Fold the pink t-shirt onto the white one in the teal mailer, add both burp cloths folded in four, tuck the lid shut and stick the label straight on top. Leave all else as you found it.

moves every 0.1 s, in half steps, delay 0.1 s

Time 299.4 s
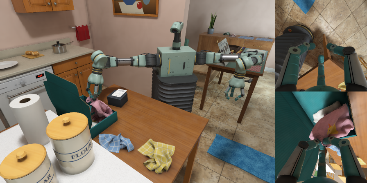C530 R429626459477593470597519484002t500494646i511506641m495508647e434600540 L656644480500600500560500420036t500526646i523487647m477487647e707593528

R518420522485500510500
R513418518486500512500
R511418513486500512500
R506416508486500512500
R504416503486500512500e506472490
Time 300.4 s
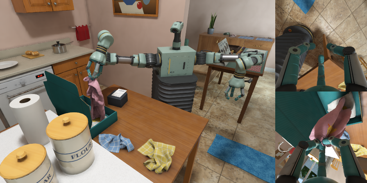C530 R431594460464581453593530479002t500495646i511506640m495508647e435592539 L656644480500600500560500420036t500526646i523487647m477487647e707593528

R492446488490500507500
R495466494
hold
hold
hold
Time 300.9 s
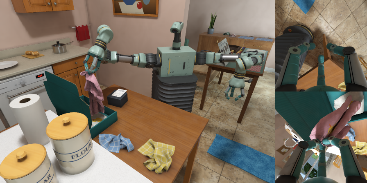C530 R429585458461577449592532477002t500495646i511506640m495508647e437588537 L656644480500600500560500420036t500526646i523487647m477487647e707593528

hold
hold
hold
hold
hold
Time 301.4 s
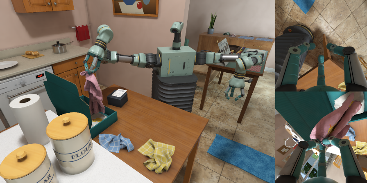C530 R429585458461577449592532477002t500495646i511506640m495508647e437588537 L656644480500600500560500420036t500526646i523487647m477487647e707593528

hold
hold
hold
hold
hold
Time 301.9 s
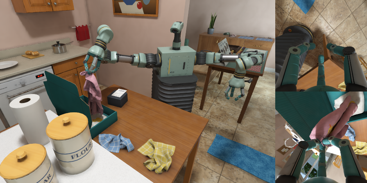C530 R429585458461577449592532477002t500495646i511506640m495508647e437588537 L656644480500600500560500420036t500526646i523487647m477487647e707593528

hold
hold
hold
hold
hold
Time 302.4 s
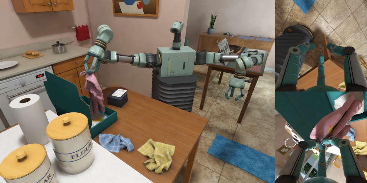C530 R429585458461577449592532477002t500495646i511506640m495508647e437588537 L656644480500600500560500420036t500526646i523487647m477487647e707593528

hold
hold
hold
hold
hold
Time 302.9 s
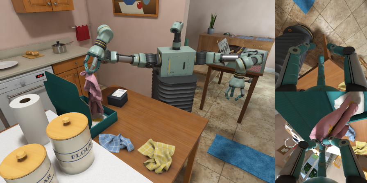C530 R429585458461577449592532477002t500495646i511506640m495508647e437588537 L656644480500600500560500420036t500526646i523487647m477487647e707593528

hold
hold
hold
hold
hold
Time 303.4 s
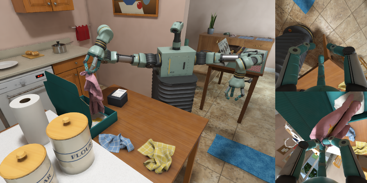C530 R429585458461577449592532477002t500495646i511506640m495508647e437588537 L656644480500600500560500420036t500526646i523487647m477487647e707593528

hold
R514484502498500501500
R530472498
R555458493495500503500e516458483
R576452487496500504500e521444485
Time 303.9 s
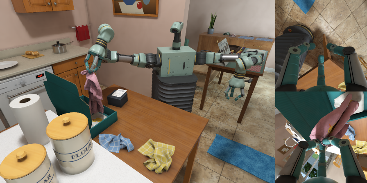C530 R431583458461576449592532477002t500495646i511506640m495508647e437586537 L656644480500600500560500420036t500526646i523487647m477487647e707593528

R591462481496500504500e528434479
R599476475e530438476
R602490471e533446468
R603496469e538446463
R605500468e541452457
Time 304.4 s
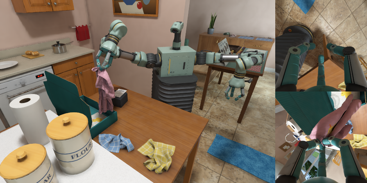C530 R450578452459574447591534476002t500495646i511506640m495508647e442575533 L656644480500600500560500420036t500526646i523487647m477487647e707593528

R605500468e545452455
R605502468e548454453
R604504466e553458449
R602508462
R597514458e558470442
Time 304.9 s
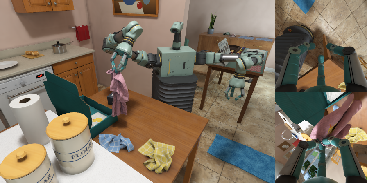C530 R471579445459574447591534476002t500495646i511506640m495508647e451565524 L656644480500600500560500420036t500526646i523487647m477487647e707593528

R591524454e558476442
R583532452e555486441
R570534456
R552528465
R529518479
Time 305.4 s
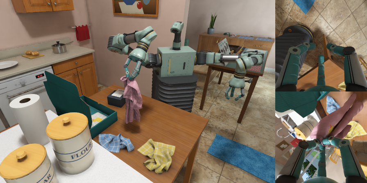C530 R488584435459574447591534476002t500495646i511506640m495508647e462560513 L656644480500600500560500420036t500526646i523487647m477487647e707593528

R513506491
R504500500
hold
hold
hold
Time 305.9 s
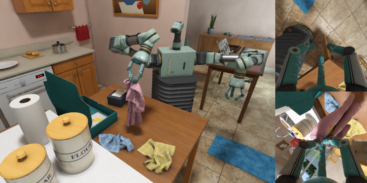C530 R491586433459574447591533476002t500495646i511506640m495508647e464561510 L656644480500600500560500420036t500526646i523487647m477487647e707593528

hold
hold
R499498503
hold
hold
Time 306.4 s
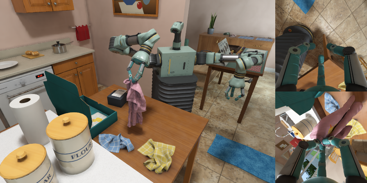C530 R491586433459574447591533476002t500495646i511506640m495508647e464561509 L656644480500600500560500420036t500526646i523487647m477487647e707593528

hold
hold
R501496502 B500500499
R502496499 B500500498
R505496497500498500500 B501501497
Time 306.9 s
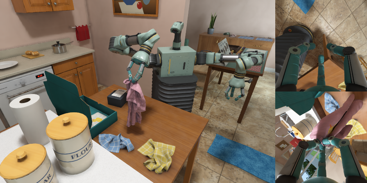C530 R491586433459574447591533476002t500495646i511506640m495508647e464561510 L656644480500600500560500420036t500526646i523487647m477487647e707593528

R510498497 B501501495
R513498496500496500500 B501501494
R515498495 B501501493
R515496495500496500500 B501502492
R519498493500496500500 B501502490
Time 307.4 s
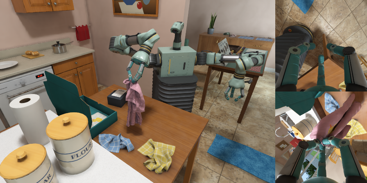C530 R491586433459574447591533476002t500495646i511506640m495508647e465561510 L655644478500600500558500419036t500526646i523487647m477487647e706593525

R522498491500494500500 B501502489
R526498489500494500500 B501502488
R527496487500492500500 B502502487
R529496486498492501500 B502503486
R530498485498492501500 B502503485
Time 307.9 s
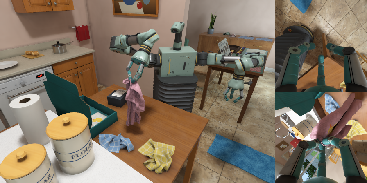C530 R490586433459574447591534476002t500494646i511506640m495508647e466560512 L651644474500600500555500416036t500526646i523487647m477487647e705593519

R535498485500492500500 B502503484
R537496484500492500500 B502503483
R536496482499490498500 B502503482
R539496480497490499500 B503504481
R541498479500490500500 B503504481
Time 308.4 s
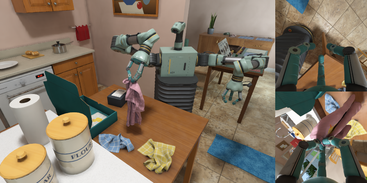C530 R490586433459574447591533476002t500494646i511506640m495508647e467560514 L646644468500600500549500413036t500526646i523487647m477487647e703593511

R543498478500490500500 B503504480
R547496478500488500500 B503504479
R546496479500488500500 B503504478
R547498478500488500500 B503504477
R548498476498488501500 B503504477
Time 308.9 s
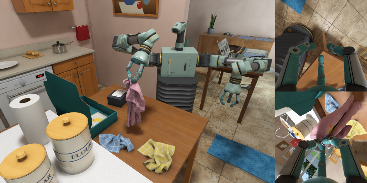C530 R490586433459574448591534476002t500494646i511506640m495508647e469560515 L640644461500600500542500409036t500526646i523487647m477487647e699593500

R550498475497488499500 B503504476
R552498474500488500500 B503504476
R553498476500488500500 B503505475
R553496476500486500500 B504505475
R555496475500486500500 B504505475
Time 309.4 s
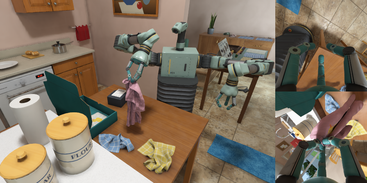C530 R490586433458574448591534475002t500494646i511506640m495508647e472560518 L631644455500600500534500406036t500526646i523487647m477487647e694593488

R554498473500486500500 B503505475
R554498473500486500500 B503505475
R555496475497486499500 B504504475
R554496473497486499500 B504504474
R553500471500486500500 B503505474
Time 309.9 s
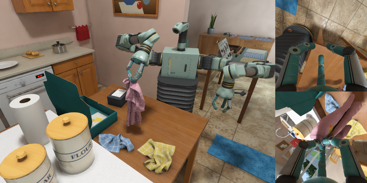C530 R490586433459574447591534476002t500494646i511506640m495508647e475560520 L622644448500600500525500403036t500526646i523487647m477487647e688593475

R554498473500486500500 B503505475
R556496474500488500500 B503505475
R555496475498488501500 B504505475
R552498474500488500500 B504505475
R552498474500486500500 B503504476
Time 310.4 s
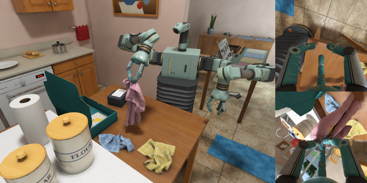C530 R490586433458574447591534475002t500494646i511506640m495508647e478560522 L612644443500600500516500401036t500526646i523487647m477487647e680593463

R552498474499486498500 B503504476
R550496479497488499500 B503504476
R549496478498488501500 B503504477
R549498478500488500500 B503504478
R549498478500488500500 B503504478
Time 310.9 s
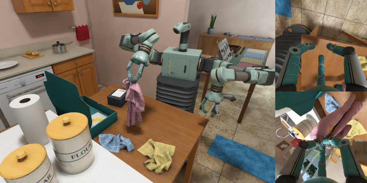C530 R490586433458574447591534476002t500494646i511506640m495508647e481561524 L603644439500600500507500400036t500526646i523487647m477487647e672593453

R545498478500488500500 B503504478
R544498480500490500500 B503504480
R540496482500490500500 B503504481
R540498482500490500500 B502504481
R538496483498490501500 B502503482
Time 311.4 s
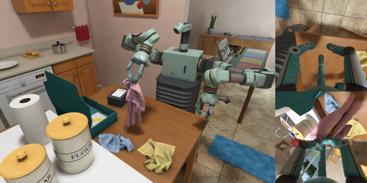C530 R491586433459574448591534476002t500494646i511506640m495508647e484561525 L594644435500600500499500400036t500526646i523487647m477487647e664593444

R537498484497490499500 B502503483
R533496486499492498500 B502503484
R530498485500492500500 B502503485
R531496487500492500500 B502503486
R530498487500492500500 B502502487
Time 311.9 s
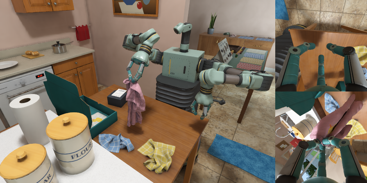C530 R491586433459574447591534476002t500494646i511506640m495508647e486561526 L587644434500600500493500400036t500526646i523487647m477487647e657593438

R526498489 B502502488
R522498491500494500500 B502502490
R519496493 B501502491
R519496493498496501500 B501502492
R516496496498496501500 B501501493
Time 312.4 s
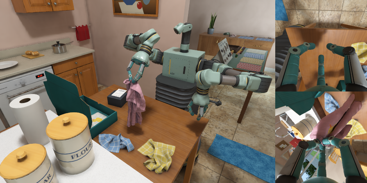C530 R491587432459575447591533476002t500494646i511506640m495508647e488561526 L582644433500600500489500401036t500526646i523487647m477487647e652593434

R514496497 B501501494
R508498498500496500500 B500501496
R506498499 B500501497
hold
R504496503
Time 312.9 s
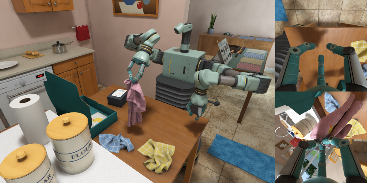C530 R492586432459574447591534477002t500494646i511506640m495508647e489561526 L580644432500600500488500401036t500526646i523487647m477487647e650593432

hold
hold
hold
hold
hold
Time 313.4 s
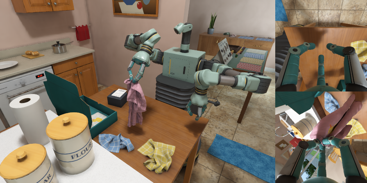C530 R492586432459574447591534477002t500494646i511506640m495508647e489561526 L580644432500600500488500401036t500526646i523487647m477487647e650593432

hold
hold
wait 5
R496510500
R488524495502500499500
R482546491503500496500
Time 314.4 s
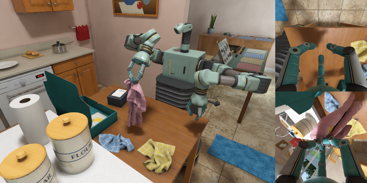C530 R492587432459574447591534477002t500494646i511506640m495508647e489562526 L580644432500600500488500401036t500526646i523487647m477487647e650593432

R480562487504500496500
R486574494504502496500
R494578501504500496500
R504576513
R514574524505500497500
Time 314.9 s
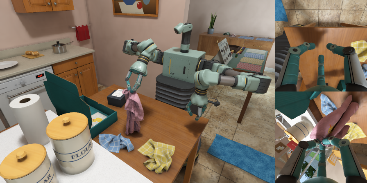C530 R489601430461577449592532478002t500494646i511506640m495508647e486569524 L580644432500600500488500401036t500526646i523487647m477487647e650593432

R521570534
R527568540504500496500
R531566545504500496500
R532562546504500496500
R535560547504500496500
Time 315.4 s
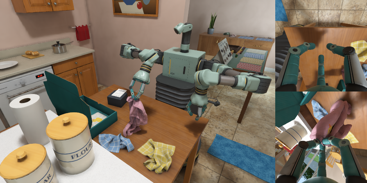C530 R494616437463579452593530479002t500494646i511506640m495508647e480576525 L580644432500600500488500401036t500526646i523487647m477487647e650593432

R535560547504500496500
R533560548506500495500
R533560548507500496500
R534560550509500496500
R536558549506500495500
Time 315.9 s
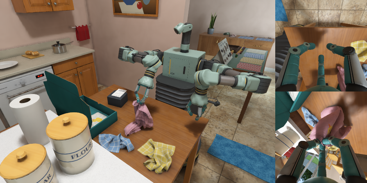C530 R501629446465582454594529480002t500494646i511506640m495508647e477581527 L580644432500600500488500401036t500526646i523487647m477487647e650593432

R537556551508500494500
R538554553506500495500
R539552555508500494500
R539552555506500495500
R539550555506500495500
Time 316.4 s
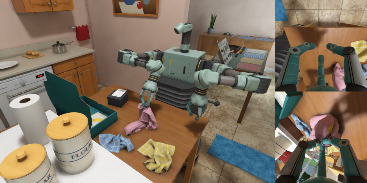C530 R509641456468585459595526481002t500494646i511506640m495508647e475586527 L580644432500600500488500401036t500526646i523487647m477487647e650593432

R539548556508500494500
R542546557508500494500
R543544559508500494500
R543544559510500493500
R543542559510500493500
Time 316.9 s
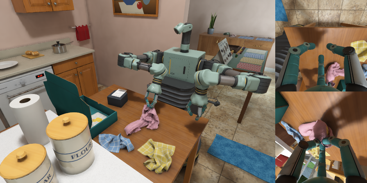C530 R518651467472589463596523482002t500494646i511506640m495508647e474592525 L580644432500600500488500401036t500526646i523487647m477487647e650593432

R544540561512500492500
R545538563510500493500
R545536563510500493500
R545536563510500493500
R545534563510500493500
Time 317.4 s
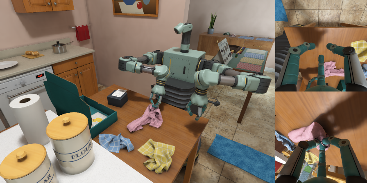C530 R527660479477592469597519484002t500494646i511506640m495508647e476597523 L580644432500600500488500401036t500526646i523487647m477487647e650593432

R545532563510500493500
R539524555510500493500
R530518543
R519510529
R510504515504500498500
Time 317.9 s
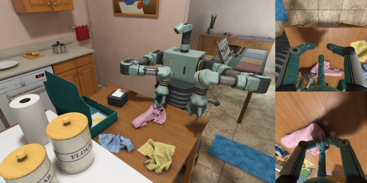C530 R535665490481595475598516485002t500494646i511506640m495508647e478603520 L580644432500600500488500401036t500526646i523487647m477487647e650593432

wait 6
R499498503
hold
hold
R499498503498500501500t500526481i481489487m531477469
Rt500509492i492496497m514487486
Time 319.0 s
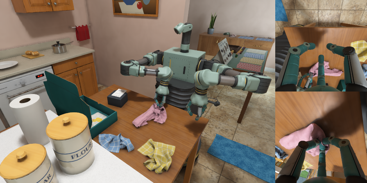C530 R536666491481595476598515485002t500494646i511506640m495508647e479604519 L580644432500600500488500401036t500526646i523487647m477487647e650593432

Rt500488499i506504504m491500497
Rt500480500i512507506m483506499
Rt500479501i513509506m481507500
Rt500487501i509505503m486507502
Rt500497500i503502501m495503501
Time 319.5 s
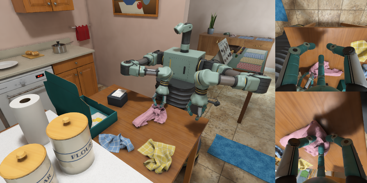C530 R536666491481595476598516485034t500474646i522513646m479512645e479604519 L580644432500600500488500401036t500526646i523487647m477487647e650593432

Ri499499500m500500501
Rt500506498i493496497m507496498
Rt500510497i487492495m513493495
Rt500512496i485491493m515492493
Rt500507498i491495496m508495496
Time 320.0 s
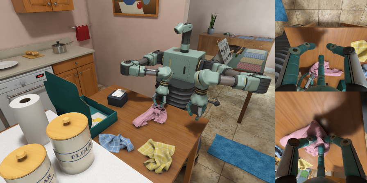C530 R536666491481595476598516485020t500480644i515508643m485509643e479604519 L580644432500600500488500401036t500526646i523487647m477487647e650593432

Rt500501500i498499500m501499500
Rt500498502i503502503m497502503
Rt500497502i504503503m496503503
Rt500497502i504502503m496502503
R504498507501500497500i503502502m497502502
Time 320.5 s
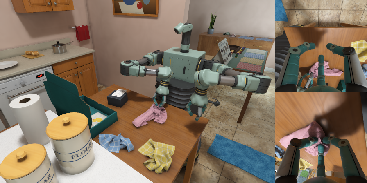C530 R536666491481595476598516485016t500482644i512507644m487508644e479604519 L580644432500600500488500401036t500526646i523487647m477487647e650593432

R509500513506500495500
R513500522513500489500t500499501i502501501m498501501
R517498530520498486500
R516488532523494484500
R510472529522486487500
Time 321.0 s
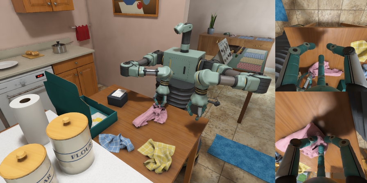C530 R538666494487598483598511486022t500480646i515509646m484509645e478606520 L580644432500600500488500401036t500526646i523487647m477487647e650593432

R503458523519478488500
R496452513514472493500t500496501i506503501m495503501
R490452512511466495500t500494501i507504501m494504501
R486454507507462496500
R481454507505460497500
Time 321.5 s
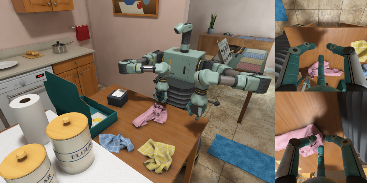C530 R538659498495600493600505505032t500476647i521512647m479512646e475603523 L580644432500600500488500401036t500526646i523487647m477487647e650593432

R479456506505460497500
R477456507506462499500
R474458506506462499500
R470460504505460497500
R466460504507460496500
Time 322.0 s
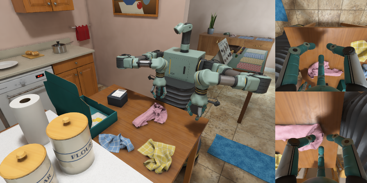C530 R534650499498600496595503532036t500474647i523513647m478513647e471596528 L580644432500600500488500401036t500526646i523487647m477487647e650593432

R465464502505464497500
R470470502505470497500
R478480500504480498500
R487488502502488499500
hold
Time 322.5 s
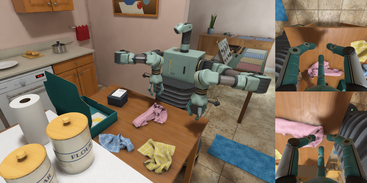C530 R528644499501600500585500552036t500474647i523513647m478513647e468590534 L580644432500600500488500401036t500526646i523487647m477487647e650593432

hold
hold
hold
R492498493500494500500
R483500479500486500500
R472500462500476500500
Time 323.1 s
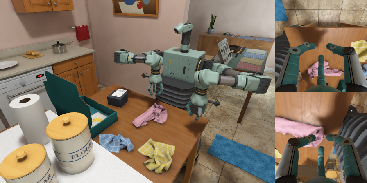C530 R527644498501600500584500555036t500474647i523513647m478513647e467589535 L580644432500600500488500401036t500526646i523487647m477487647e650593432

R464502451498468501500
R458502443498462501500
R455504442498460501500
R456506439498460501500
R457508441498460501500
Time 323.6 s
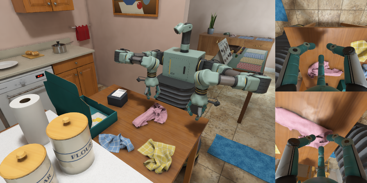C530 R519645487501600500568500573036t500474647i523513647m478513647e468587535 L580644432500600500488500401036t500526646i523487647m477487647e650593432

R459508440498460501500
R459510440498460501500
R461510439498460501500
R461512439498458501500
R461512439498458501500
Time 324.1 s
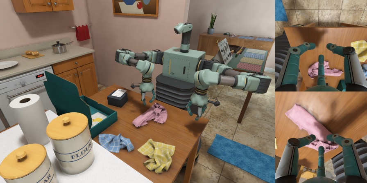C530 R511647474500600500545500589036t500474647i523513647m478513647e470587533 L580644432500600500488500401036t500526646i523487647m477487647e650593432

R462514438498460501500
R460518433498460501500
R460520428500460500500
R459526427500460500500
R460528428498460501500
